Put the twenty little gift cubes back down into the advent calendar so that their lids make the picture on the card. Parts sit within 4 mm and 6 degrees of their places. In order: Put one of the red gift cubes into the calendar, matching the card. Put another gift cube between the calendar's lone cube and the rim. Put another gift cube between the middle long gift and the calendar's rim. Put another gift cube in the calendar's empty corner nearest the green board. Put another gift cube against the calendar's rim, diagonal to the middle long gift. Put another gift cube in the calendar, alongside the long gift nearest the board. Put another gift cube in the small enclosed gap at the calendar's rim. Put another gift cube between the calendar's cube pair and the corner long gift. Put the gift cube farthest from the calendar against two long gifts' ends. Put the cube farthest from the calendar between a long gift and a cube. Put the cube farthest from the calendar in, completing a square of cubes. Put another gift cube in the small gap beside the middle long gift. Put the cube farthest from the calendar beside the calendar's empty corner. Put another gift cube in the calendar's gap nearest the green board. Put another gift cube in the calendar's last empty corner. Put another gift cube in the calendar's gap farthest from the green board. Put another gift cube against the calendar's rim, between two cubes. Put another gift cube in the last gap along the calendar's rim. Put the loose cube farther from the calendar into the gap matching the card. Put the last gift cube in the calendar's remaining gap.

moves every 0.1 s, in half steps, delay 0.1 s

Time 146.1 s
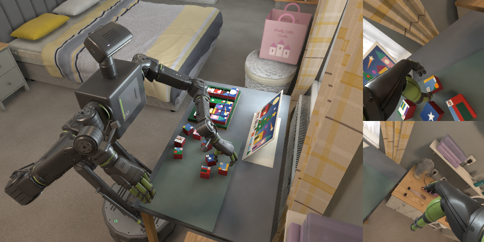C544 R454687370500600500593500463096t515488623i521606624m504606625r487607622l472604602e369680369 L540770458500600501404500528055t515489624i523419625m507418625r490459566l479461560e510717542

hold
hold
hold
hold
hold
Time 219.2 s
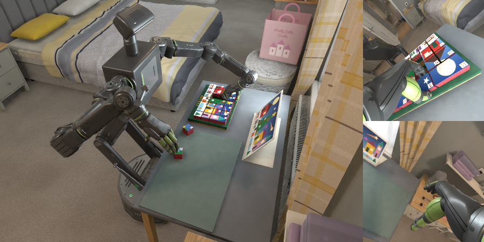C544 R472687416500600500593500463096t515488623i521606624m504606625r487607622l472604602e387680415 L566777592499600500593501463045t514485624i524425625m506425625r490457556l478458551e530703615

L498494501t500503500i500494500m500494500r500502502l500501501
L498472501r500502506l501502505
L497450499r500500505l500501504
L489450487500494500500r500500503l500501503e501474514
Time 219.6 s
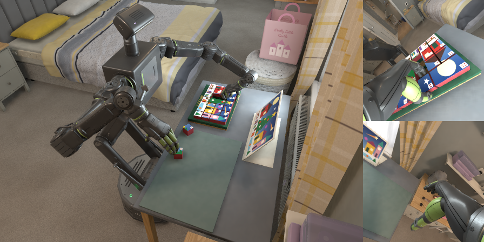C544 R472687416500600500593500463096t515488623i521606624m504606625r487607622l472604602e387680416 L566775592499600500593501463053t514487624i524419625m506419625r490459558l478460553e530703616

L476460471500484500500r500500502l500500502
L455474447500472500500
L438484426500462500500r500500502l501500502
L426492407500454500500r500500502
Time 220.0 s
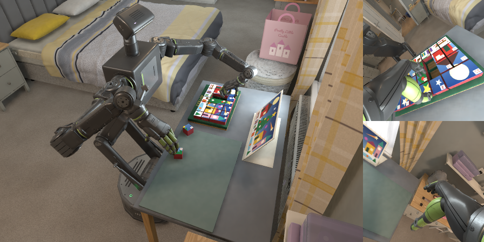C544 R472687416500600500593500463096t515488623i521606624m504606625r487607622l472604602e387680416 L561767586500600500596500473055t514488624i524418625m506418625r490459562l478460557e529699619

L419496399498446501500l500500502e493514509
L415498394498444501500r500500502l500500502e494512507
L415498394499444503500e496512501
L414498392498444501500r500501501
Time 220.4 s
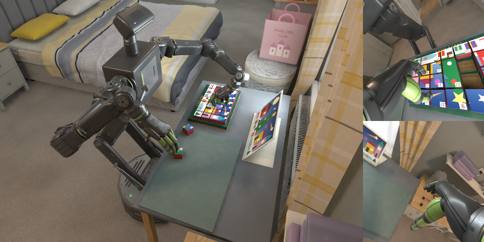C544 R472687416500600500593500463096t515488623i521606624m504606625r487607622l472604602e387680415 L544766565501600501599499510055t514488624i524418625m506418625r490459565l478461559e528702621

L414500392498444501500
L414500392498446501500
L415498394498446501500
L414498392497444499500e508514467
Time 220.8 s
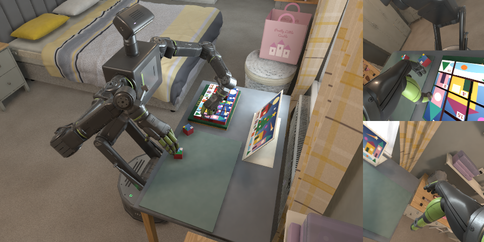C544 R472687416500600500593500463096t515488623i521606624m504606625r487607622l472604602e387680415 L526766541500600501587499549055t514488624i524418625m506418625r490460566l478461560e527706619

L413500390497444499500
L413498390497444499500
L414500392497444499500
L414502392497444499500
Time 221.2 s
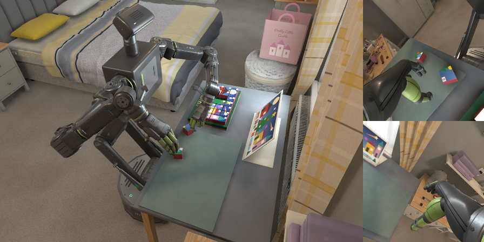C544 R472687416500600500593500463096t515488623i521606624m504606625r487607622l472604602e387680415 L508766518501600502561498579055t514488624i524418625m506418625r490460566l478461560e530709609

L415504394497446499500
L422506402496450500500
L434510414496456500500
L452512437497468497500
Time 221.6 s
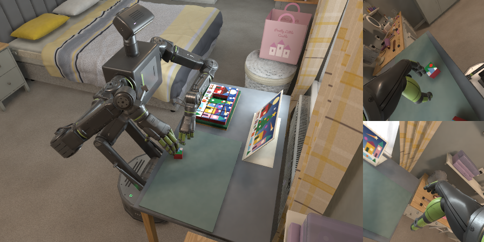C544 R472687416500600500593500463096t515488623i521606624m504606625r487607622l472604602e387680415 L490767496500600501526499596055t514488624i524418625m506418625r490460566l478461560e528718588

L469512459499478496500
L484508481
hold
hold
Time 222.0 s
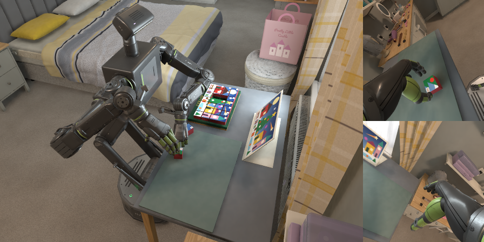C544 R472687416500600500593500463096t515488623i521606624m504606625r487607622l472604602e387680415 L483770486501600501509499600055t514488624i524418625m506418625r490460566l478461560e522726577

hold
L501512502
L500524500500498500500
L499530503
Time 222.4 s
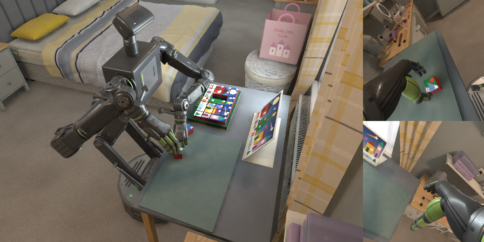C544 R472687416500600500593500463096t515488623i521606624m504606625r487607622l472604602e387680415 L483771486501600500509499600055t514488624i524418625m506418625r490460566l478461560e522726577

L499528503t501495500i500505500m500505500
L501524502
L501514502t500495500i500505500m500505500
Lt500496500i500505500m500505500
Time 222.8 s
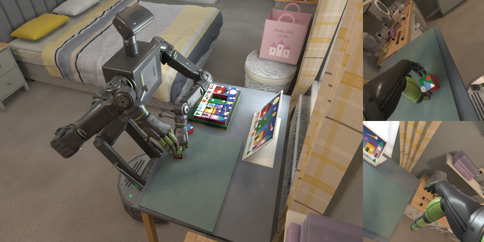C544 R472687416500600500593500463096t515488623i521606624m504606625r487607622l472604602e387680415 L483777486501600501508499600048t515485624i524422625m506422625r490460566l478461560e520729578

L499500503t500496500i500505500m500505500
Lt500501500i500501500m501500500
Lt500495499i500502499m500501499
L499496503t501489498i500504499m500504498r500500497l500500497
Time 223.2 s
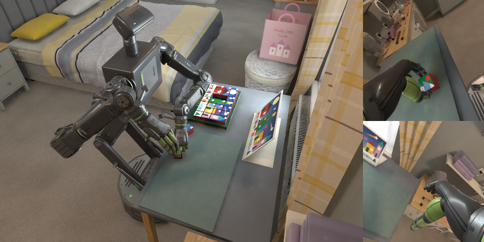C544 R472687416500600500593500463096t515488623i521606624m504606625r487607622l472604602e387680415 L483778486501600501508499600043t515484624i524425626m506425626r490460566l478461560e520730578

L499482503t501485498i499506499m500506498l501500497
L499466503m500506499r500500497
L499448503i499508499m500507499r500500497l501499498
L500438504l500500498
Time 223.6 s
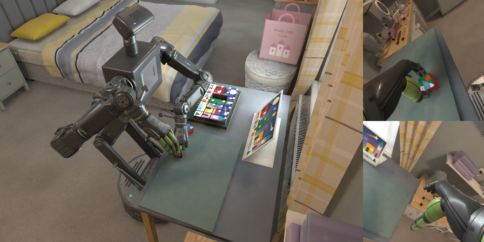C544 R472687416500600500593500463096t515488623i521606624m504606625r487607622l472604602e387680415 L483775486501600501508499600041t515481624i524425625m507425625r490460563l479461557e521728578

L508444516498502501500r500500497l500500498
L519456531t501486498r500500497l500500498
L538470558499504498500
L554482582499506498500r499499498l500499498e524464594
